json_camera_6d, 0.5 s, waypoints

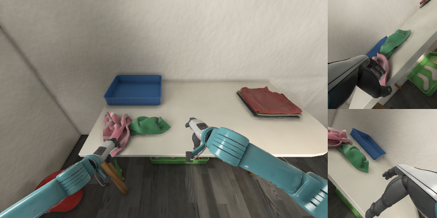R 115 118 503, -3 59 81, -14 -80 58, 96, tips 15 -12 123, 21 106 124, 5 107 126. L -233 210 592, 5 47 88, -13 88 -46, 40, tips 15 -21 124, 21 -75 125, 4 -77 125. Base. Head 0 42. Camera 559, 0 -74 -67
{"right": {"position": [0.115, 0.118, 0.503], "rotation": [-0.990, 0.098, -0.104, -0.140, -0.801, 0.582], "gripper": 0.096, "thumb": [0.015, -0.012, 0.123], "index": [0.021, 0.106, 0.124], "middle": [0.005, 0.107, 0.126]}, "left": {"position": [-0.233, 0.210, 0.592], "rotation": [0.990, 0.096, -0.106, -0.134, 0.879, -0.458], "gripper": 0.040, "thumb": [0.015, -0.021, 0.124], "index": [0.021, -0.075, 0.125], "middle": [0.004, -0.077, 0.125]}, "base": [0.000, 0.000, 0.000], "head": [0.000, 0.734]}

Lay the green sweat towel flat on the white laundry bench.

{"right": {"position": [0.115, 0.118, 0.503], "rotation": [-0.990, 0.098, -0.103, -0.140, -0.801, 0.582], "gripper": 0.096, "thumb": [0.015, -0.013, 0.123], "index": [0.021, 0.106, 0.124], "middle": [0.005, 0.107, 0.126]}, "left": {"position": [-0.234, 0.213, 0.585], "rotation": [0.990, 0.095, -0.106, -0.134, 0.878, -0.459], "gripper": 0.028, "thumb": [0.016, -0.028, 0.123], "index": [0.021, -0.068, 0.125], "middle": [0.004, -0.070, 0.125]}, "base": [0.000, 0.000, 0.000], "head": [0.000, 0.735]}
